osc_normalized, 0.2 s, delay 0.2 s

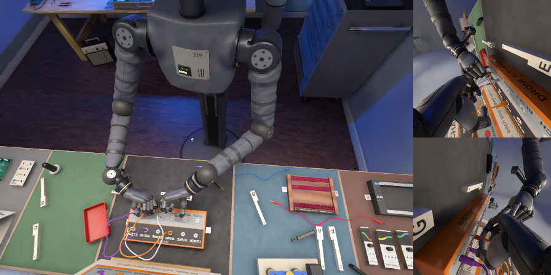R 607 -92 72, 80 37 -48, -40 91 3, 0, tips 17 36 106, 19 55 108, 7 45 62, -10 43 56, -22 42 51. L 580 13 120, 87 -1 -49, 1 100 -1, 15, tips 17 -26 107, 17 -68 108, 6 -44 74, -9 -40 66, -21 -39 59. Base. Camera 621 221 944, -43 -17 -88, -26 96 -6

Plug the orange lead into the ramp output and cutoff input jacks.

[0.000, -0.002, -0.024, 0.020, 0.005, -0.001, 1.00, 0.003, 0.032, -0.025, 0.003, -0.031, -0.028, 0.000, 0.000, 0.000, 0.000, 0.000, 0.000, 0.000, 0.000, 0.000, 0.000, 0.000, 0.000, 0.000, 0.000, 0.000, 0.68, 0.000, 0.000, 0.000, 0.000, 0.000, 0.000, 0.000, 0.000, 0.000, 0.000, 0.000, 0.000, 0.000, 0.000, 0.000, 0.000, 0.000, 0.000]
